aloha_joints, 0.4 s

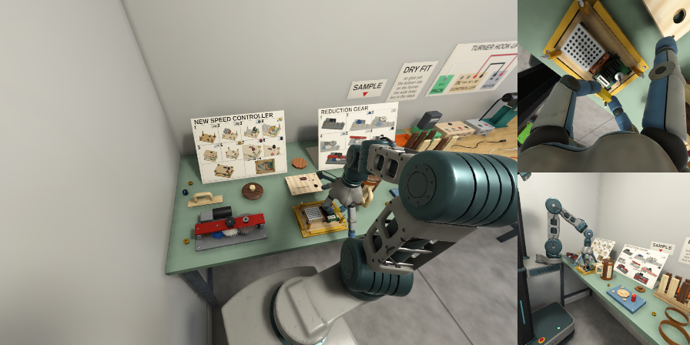R joints 89 -60 -6 135 0 50 72, 286 -287 83, 0 0 -100, -18 -98 0, 22, tips 0 -19 156, 109 0 150, 0 22 158, -109 0 150. Torso joints 574. Base. Camera 16 133 698, 65 -26 -71, -37 -93 0
[1.545, -1.050, -0.098, 2.365, 0.005, 0.878, 1.251, 0.14, 0.000, -0.019, 0.156, 0.109, 0.000, 0.150, 0.000, 0.022, 0.158, -0.109, 0.000, 0.150, 0.574, 0.000, 0.000, 0.000]

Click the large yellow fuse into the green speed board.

[1.536, -1.045, -0.059, 2.400, 0.003, 0.801, 1.257, 0.05, 0.000, 0.007, 0.140, 0.103, 0.000, 0.154, 0.000, -0.020, 0.128, -0.103, 0.000, 0.154, 0.574, 0.000, 0.000, 0.000]
